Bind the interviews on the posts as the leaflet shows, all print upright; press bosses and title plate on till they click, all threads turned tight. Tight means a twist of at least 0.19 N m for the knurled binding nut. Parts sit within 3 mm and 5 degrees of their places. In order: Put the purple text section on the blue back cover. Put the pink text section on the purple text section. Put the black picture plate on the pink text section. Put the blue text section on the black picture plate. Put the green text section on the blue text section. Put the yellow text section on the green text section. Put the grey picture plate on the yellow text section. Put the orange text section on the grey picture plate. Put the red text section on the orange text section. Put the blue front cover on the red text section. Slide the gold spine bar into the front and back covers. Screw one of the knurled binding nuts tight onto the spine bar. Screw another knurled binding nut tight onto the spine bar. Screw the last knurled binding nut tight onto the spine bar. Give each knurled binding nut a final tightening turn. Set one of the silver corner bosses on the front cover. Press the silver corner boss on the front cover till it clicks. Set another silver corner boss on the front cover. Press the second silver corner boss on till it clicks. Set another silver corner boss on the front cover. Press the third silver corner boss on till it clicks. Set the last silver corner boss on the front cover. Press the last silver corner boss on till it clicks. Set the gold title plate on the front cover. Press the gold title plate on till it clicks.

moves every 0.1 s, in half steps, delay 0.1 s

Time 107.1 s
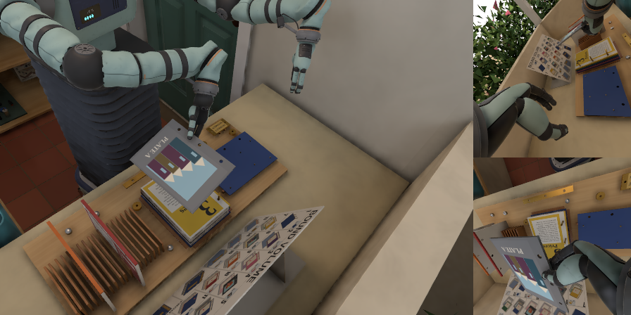C551 R490654387480509402508599508000t513534604i518545604m507545605e433612395 L558645436500600500508500600040t512486604i518435605m504435606e509626502

hold
hold
hold
hold
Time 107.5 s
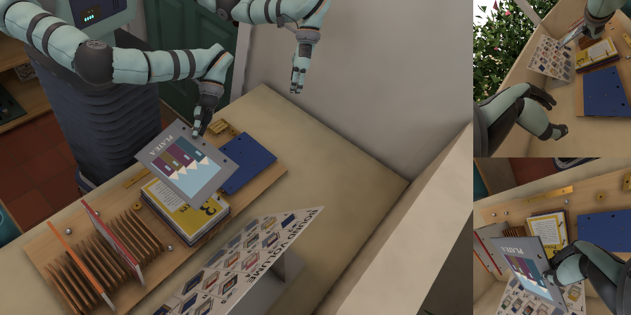C551 R491655388480507402505600506000t513534604i518544604m507545605e437612400 L557645436500600500508500600040t512486604i518435605m504435606e509626502

hold
R496498502
R494498501
Rt503526487i498486493m497487493
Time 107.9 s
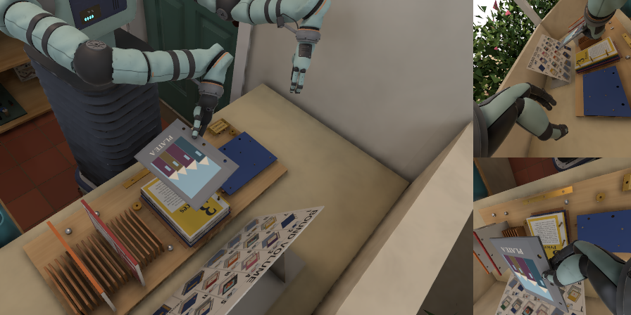C551 R491655388481508402505600507000t513534604i518544604m507545605e437612399 L558645436500600500508500600040t512486604i518435605m504435606e509626502

R494496501
hold
Rt503527486i495490495
R497502500t503528485i495493496m498487492 L496502502
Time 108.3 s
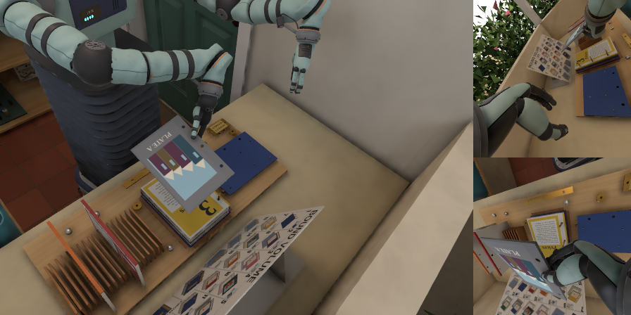C551 R491655388481508402505600507000t514533605i522542604m507545605e437612399 L557645436500600500508500600040t512486604i518435605m504435606e509626502

R497514500499500502500i495491496e507504504 L496514502e504510498
R497530500i497487494m499489493e512508502 L497530500502500501500e508532499
R499542502t503526486i497485492m501493496e514520496 L500544500e511552499
R500550500i498483491m502495498e515528494 L500552500e513562500
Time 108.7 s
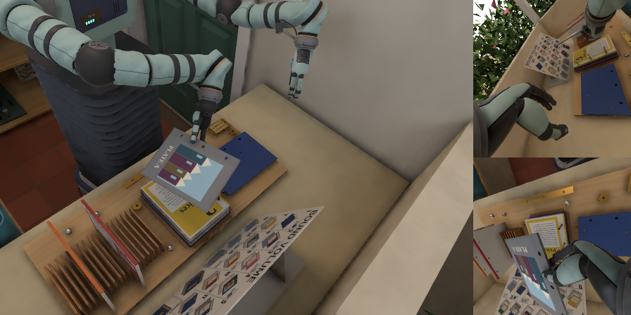C551 R490661388481507402504600506000t515534604i518546605m501542603e438613399 L557651436499600500508500600040t512486604i518435605m504435606e510630502

R498548499e514528496 L497550500e512560505
R497538500t501527486i496486494e512524495 L496536502e513552503
R496534502m502492496e512524495 L495532503e514550501
R496536502e514526493 L493536502e516550503
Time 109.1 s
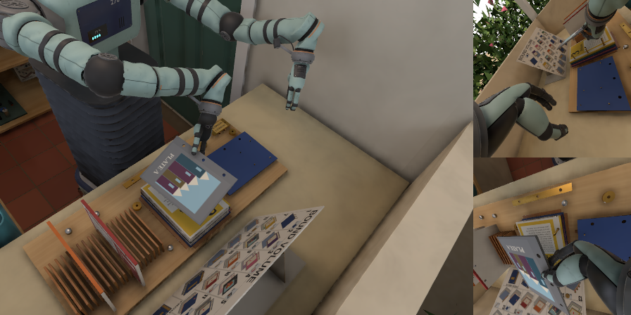C551 R491672388481507402504600506000t515533604i521545604m502544605e441618398 L558662435499600501508500600040t512486604i518435605m504435606e513644503

R497534500i495488494m502491495e512524495 L496536502e516548506
R497530500e512522495 L497532500e519544505
R497528500e514518496 L496528502e522542508
R496522502i496487493m500490494e513510497 L496520502e524538512
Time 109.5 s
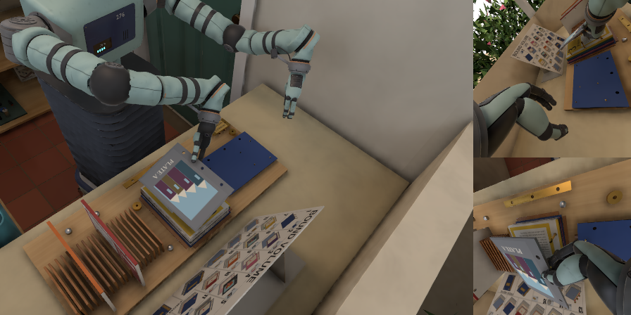C551 R491680388481507402504600506000t514533604i520544604m505544605e443623396 L558671435500600501508499600040t512486604i518435605m504435606e516656506

R496508502e510500500 L495506503e524522512
R496496502e506494505 L495496503498500499500e514504509
Ri500484492m498490495 Le503492503
hold
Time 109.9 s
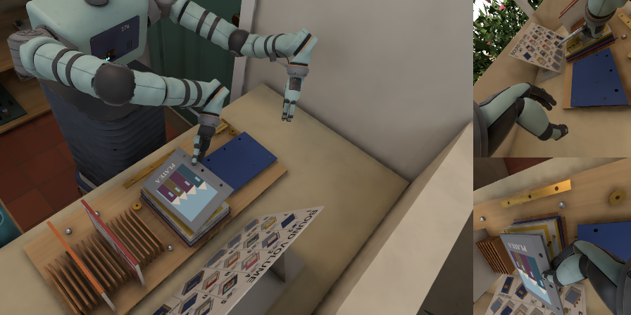C551 R491682388481507402504600506000t514533604i515544604m506544604e445622396 L558672436500600500508500600040t512486604i518435605m504435606e521662509

hold
Ri499485493m502494497 L498500499
R498502499497500503500
R497506500492502509500
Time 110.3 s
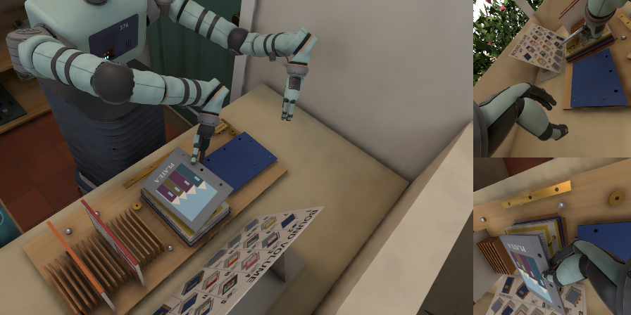C551 R491682388480507402504600506000t514533604i518545604m502543604e445622397 L557672436500600500508500600040t512486604i518435605m504435606e521661509

R496510502490502512500t500527486i499485492m501492496
R496512502489502514500
R497512500486502514500
R497512500487502515500
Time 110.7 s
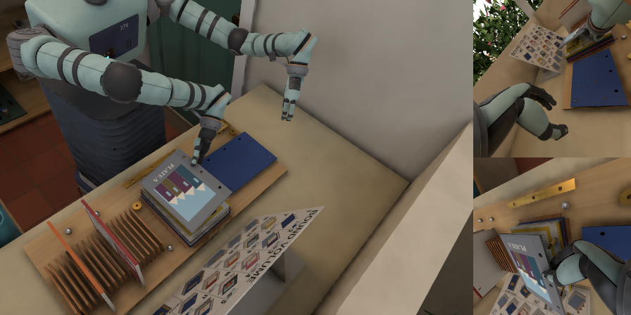C551 R490685388479497402494600498000t514534604i516545604m504544605e448625401 L557672436500600500508500600040t512486604i518435605m504435606e521661509

R497508500490502512500
R497502500
hold
L494496501
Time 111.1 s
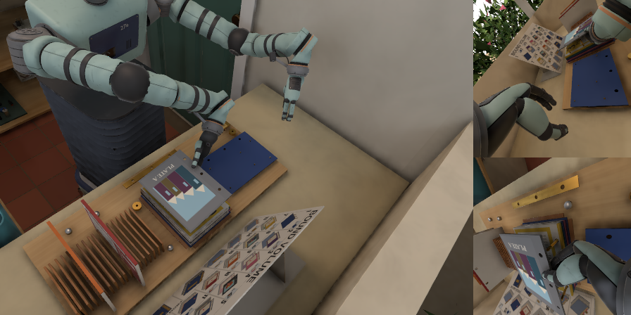C551 R491686388478489403487599492000t514534604i516545604m504544605e451628405 L558672436500600500508500600040t512486604i518435605m504435606e521661509

hold
R497498500
hold
hold
Rt499526486i500484492
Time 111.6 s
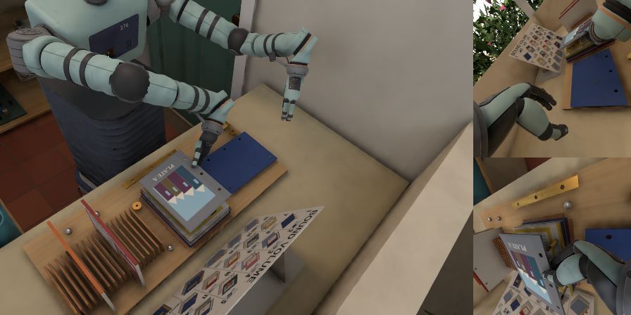C551 R491687388478490403487599492000t514534604i516545604m504544605e451628405 L557672436500600500508500600040t512486604i518435605m504435606e521661509

hold
R496498499
hold
hold
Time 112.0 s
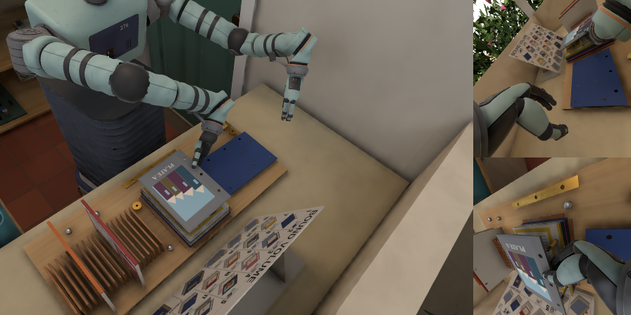C551 R490687388478490403487599492000t513534604i518545604m504544605e451628405 L557672436500600500508500600040t512486604i518435605m504435606e521661509

R497506497496500499500i499485493
R497516497493500499500
R498520499500500497500
R497516500512500495500
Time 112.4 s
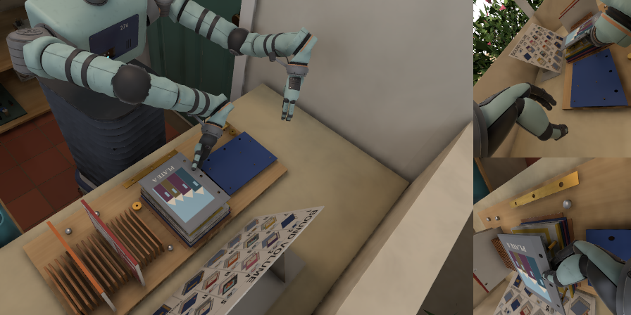C551 R490689388478487403488599490000t513534604i517545604m504544605e452630406 L557672436500600500508500600040t512486604i518435605m504435606e521661509

R496510499528500492500
R496506499541500487500
R495502496543500486500
R495500496535500490500i500484492
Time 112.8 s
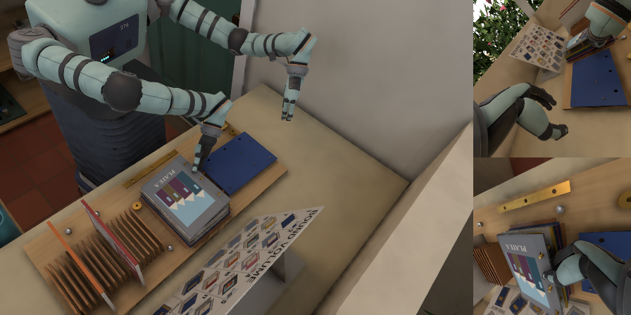C551 R491693388477512403495599513000t513534604i516545604m504543605e448630399 L557672436500600500508500600040t512486604i518435605m504435606e521661509

R497500497519500495500
R497498497507500498500
hold
hold
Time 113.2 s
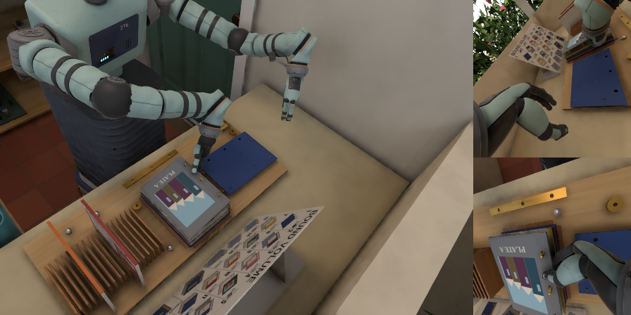C551 R491693388478525406499597526000t513534604i517545605m504544605e444630393 L557672436500600500508500600040t512486604i518435605m504435606e521661509

Rt499520491i500487494m500494497
Rt499507498i500496499m500498499
Rt500499500i499500500m500501500
Rt500499500i499501500
Rt500499500i499502500m500502500
Rt500499500i500503500m500504500
Rt500498499m500505500
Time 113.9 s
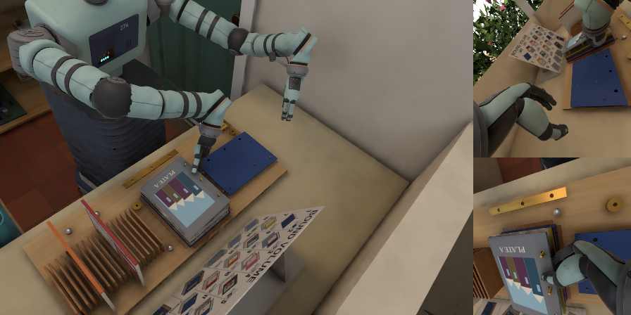C551 R491693388478525406499597526002t513531605i517547605m504544605e444630393 L557672436500600500508500600040t512486604i518435605m504435606e521661509

Ri500501499
Rm500506501
Ri500499500m500507502
R496500502
R504498511m501508503
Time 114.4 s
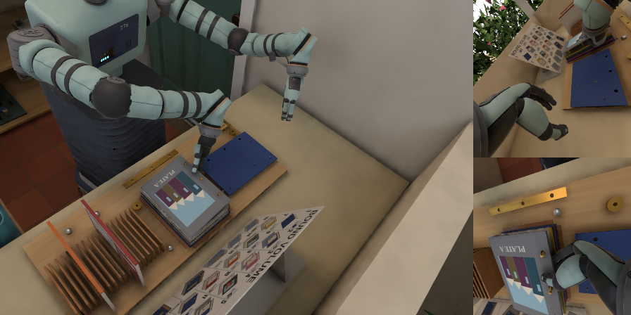C551 R491693388478525406499597526004t513529604i517549604m504544603e444630392 L557672436500600500508500600040t512486604i518435605m504435606e521661509

R511494522m501509504
R514478524504500495500m501508503
R513456519512502489500m499500500
R500422500523506478500m499496499
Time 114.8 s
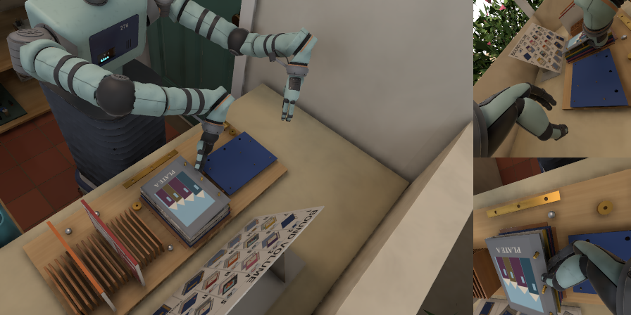C551 R493691391478526406500596527009t513529604i517548605m505552606e445629395 L557673436500600500508500600040t512486604i518435605m504435606e521661509

R482396478535508467500m499497499
R455406450543510460500t500500501i500501500
R432426428546512457500i501501500
R420438418547512456500t500499501i501502500
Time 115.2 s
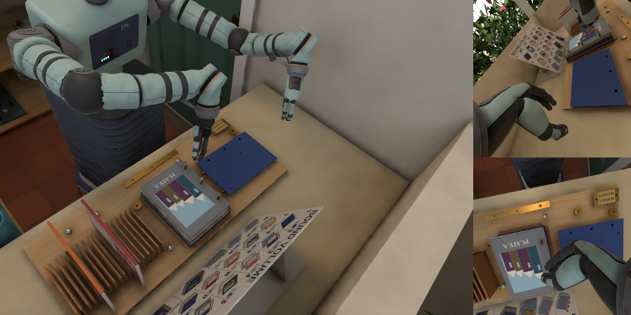C551 R490674388483553417523584549007t513529604i517548605m504550606e430618381 L557672436500600500508500600040t512486604i518435605m504435606e521661509

R413444413547512456500
R409450409546512457500
R407456408544512459500
R404468406538510464500
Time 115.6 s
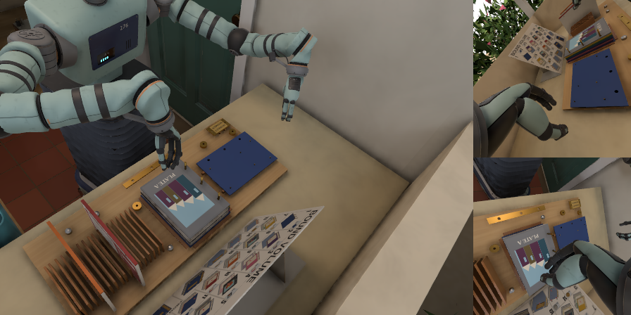C551 R473663370500582442551549570009t513529605i518550605m504550605e392619364 L557672435500600500508500600040t512486604i518435605m504435606e521661509

R403480404531508471500
R404490403525508479500
R404498406520506482500
R404502406517504483500
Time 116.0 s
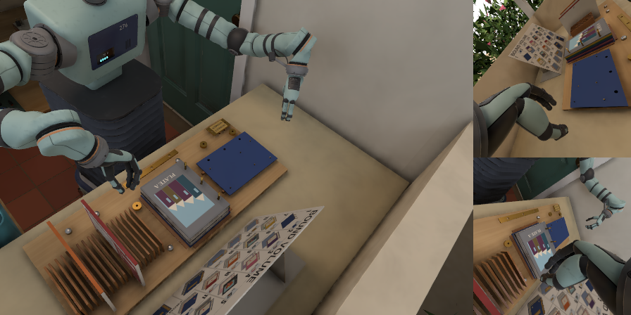C551 R452659349518592464564517575009t513528605i518550605m504550605e362621366 L557672435500600500508500600040t512486604i518435605m504435606e521661509

R410502411516504484500
R433506434512504489500e487520500
R456510459508502494500e498544490
R466512469505502497500e499558489
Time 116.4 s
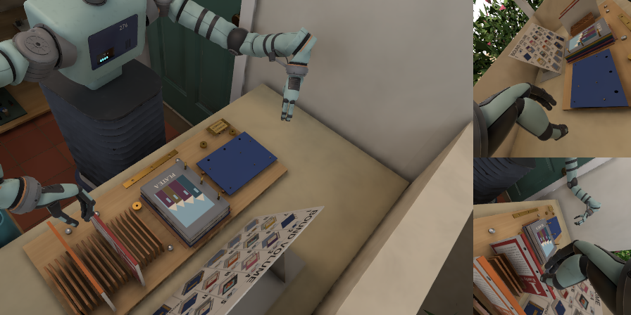C551 R434660330528593474567500574009t513528605i518550605m504550605e353622369 L557672435500600500508500600040t512486604i518435605m504435606e521661509

R466510469504502495500e500556490
R469520475504502495500e502548491
R479534488e501542493
R490532497500500500500e504534495
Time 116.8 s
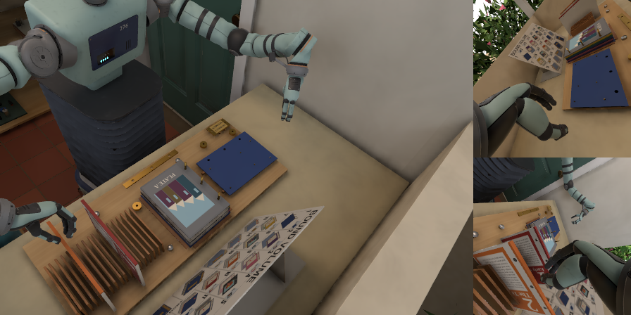C551 R427664323532592478568494573009t513528605i518550605m504550605e352632367 L557672435500600500508500600040t512486604i518435605m504435606e521661509

hold
hold
hold
hold
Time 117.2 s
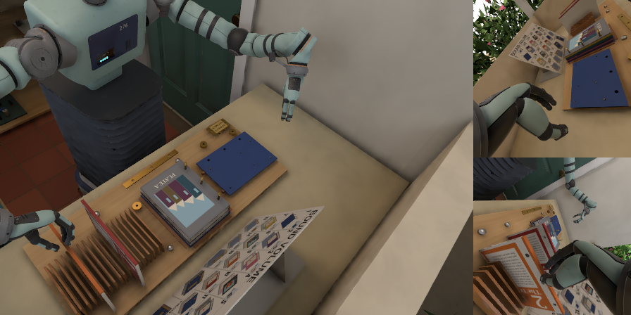C551 R426668322532592478568494573009t513528605i518550605m504550605e352636367 L557672435500600500508500600040t512486604i518435605m504435606e521661509

R499498504
hold
hold
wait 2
R501494506
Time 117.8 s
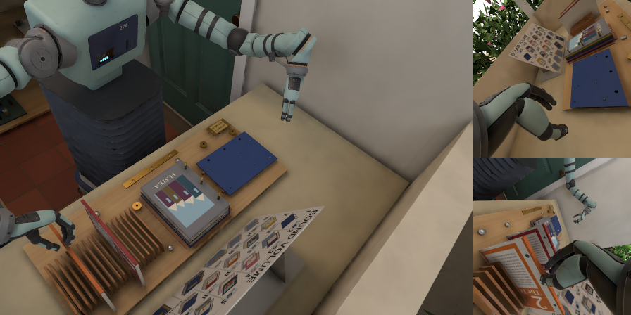C551 R426668322532592478568494573009t513528605i518550605m504550605e352636367 L557672435500600500508500600040t512486604i518435605m504435606e521661509

R501494508
hold
hold
R499510504e507520495
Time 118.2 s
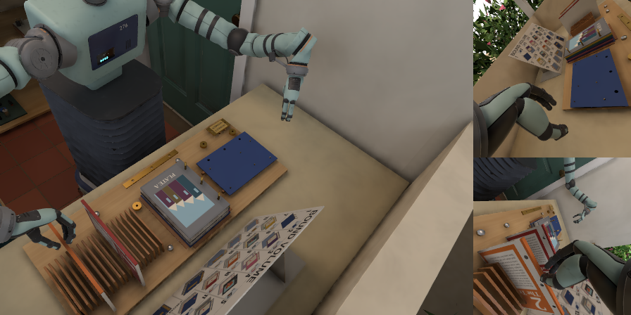C551 R426668322532592478568494573009t513528605i518550605m504550605e351635367 L557672435500600500508500600040t512486604i518435605m504435606e521661509

R501522506501500498500e507536495
R499526504e505540497
R499524504e504534498
R499514504e504522498
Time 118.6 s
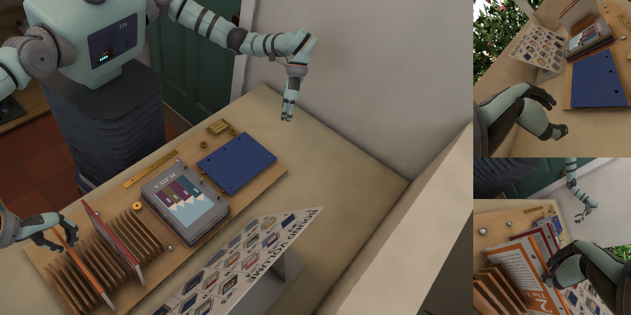C551 R427673323532592479568493573009t513528605i518550605m504550605e351641367 L557673435500600500508500600040t512486604i518435605m504435606e521661509

hold
hold
hold
Rt500505500i500496500m500495500
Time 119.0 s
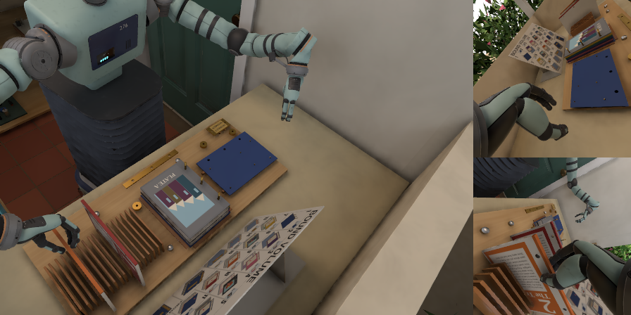C551 R427675323532592479568493573009t513528605i518550605m504550605e351643367 L557672435500600500508500600040t512486604i518435605m504435606e521661509

hold
Rt500505500i500496500m500494500
Rt500500499i500497500m500500499
Rt501512496i499494498m500496498
Rt502523490i499488495m500492496
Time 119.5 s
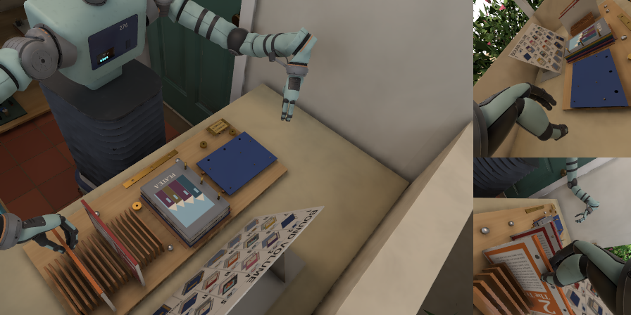C551 R427675323532592479568493573005t513530605i518547606m503547606e351643367 L557672435500600500508500600040t512486604i518435605m504435606e521661509

Rt504531484i499483491m501489494
Rt503529485m501489494
R500484503i499483491
R500464503e512502495
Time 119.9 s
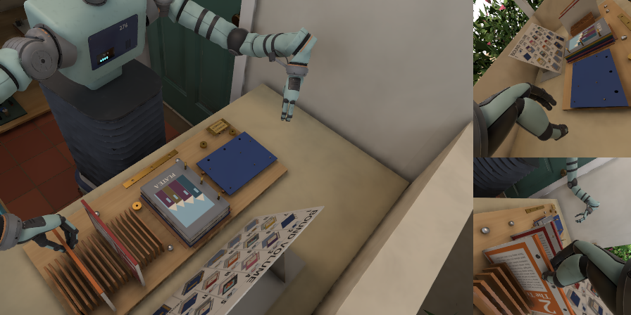C551 R427675323532592479568493573001t513533604i516546605m505546606e351643367 L557672435500600500508500600040t512486604i518435605m504435606e521661509

R501438506499500502500m500489494e516494493
R505412509496500505500e518470494
R519404524490500510500
R540420549476500519500
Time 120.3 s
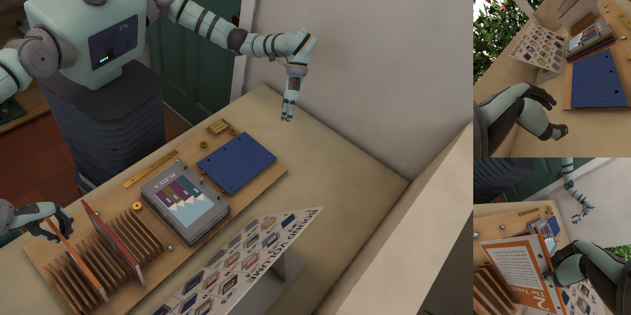C551 R428660324529593477568497573001t513533604i519546605m505546606e353639366 L557672435500600500508500600040t512486604i518435605m504435606e521661509

R556436564468500526500
R562444567467500530500
R563450568467500530500
R565452569466500529500
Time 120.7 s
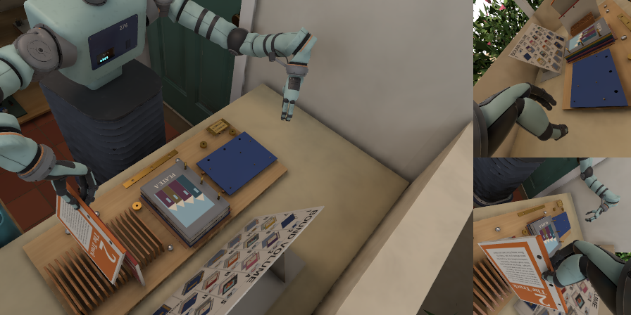C551 R440647336510589456565528570001t513532604i519546605m506547606e360631365 L557672435500600500508500600040t512486604i518435605m504435606e521661509

R565458569466500529500
R563472568466500529500
R562494569466500529500
R562520569466500529500
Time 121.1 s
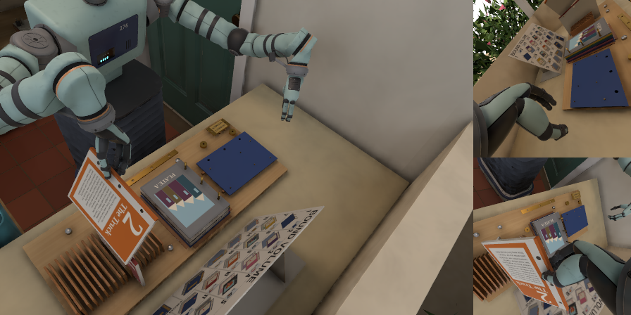C551 R453641350490574434555559559001t513532604i519545605m506547606e379625362 L557672435500600500508500600040t512486604i518435605m504435606e521661509

R562542566466500529500t504529485i498484492m499488493
R562556566466500529500
R562566566467500530500
R560570565467500530500
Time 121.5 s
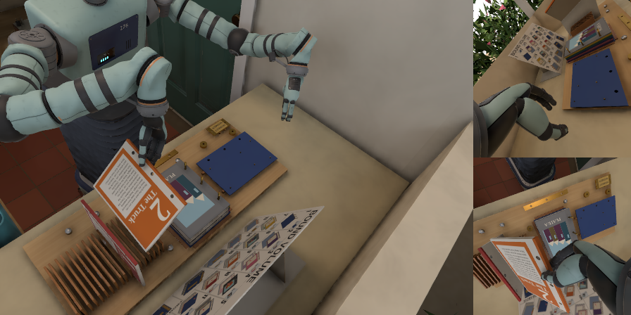C551 R467651363475550417538584539001t514532605i517545604m507546605e401622365 L557672435500600500508500600040t512486604i518435605m504435606e521661509

R557570565467498530500e619496557
R557570565467498530500e621496574
R559570564467500530500e621504592
R557572563469500529500e618526605
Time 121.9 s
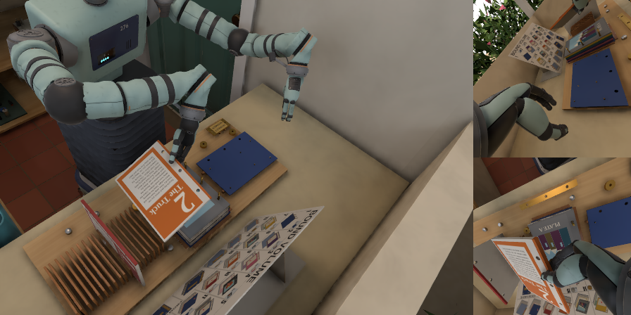C551 R480666377466519408516598515001t514532605i516545604m507546605e427620378 L557672436500600500508500600040t512486604i518435605m504435606e521661509

R548570555471498526500e598542604
R537566543479498519500e571554587
R521554528488500511500e544558557
R505544512496500505500
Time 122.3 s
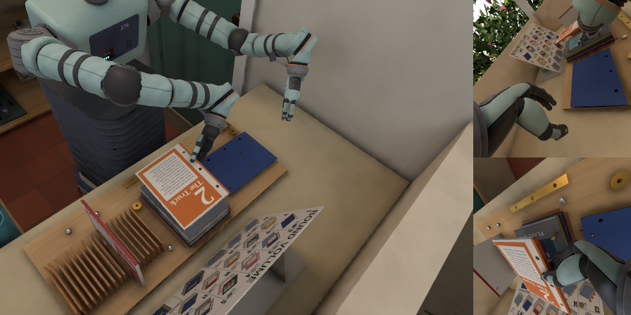C551 R491680388465494407498600494001t514531605i516545604m507546605e448626400 L557673436500600500508500600040t512486604i518435605m504435606e521661509

R499526502
hold
hold
hold
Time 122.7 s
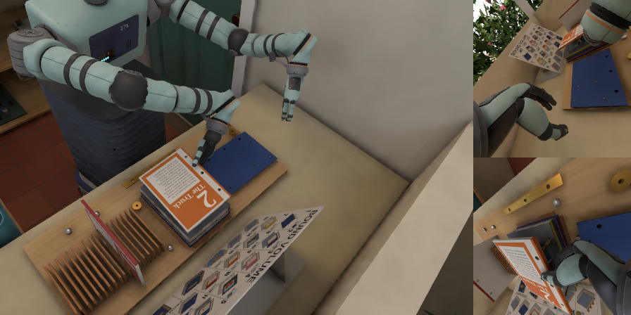C551 R491685389465493407497600493001t514531605i516545604m507546605e451632403 L557672436500600500508500600040t512486604i518435605m504435606e521661509

R497498500499500502500
R496500499
R493506499496498502500
R493514499493498499500t504530484i500485493m497488494
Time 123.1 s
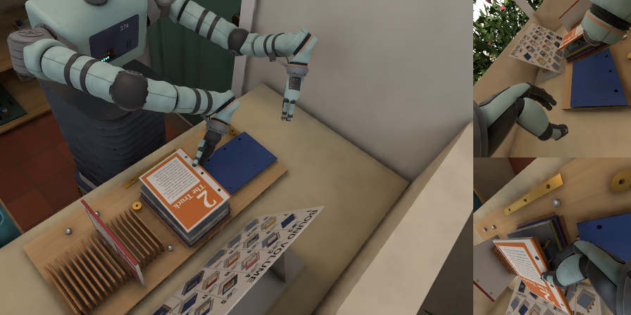C551 R491686388465492407497600493001t514531605i516545604m507546605e451633403 L557672436500600500508500600040t512486604i518435605m504435606e521661509

R493518499493498499500
R494516501498498499500
R497510500509500495500i499486493m499491496
R497508500522500492500i498487494m500493497
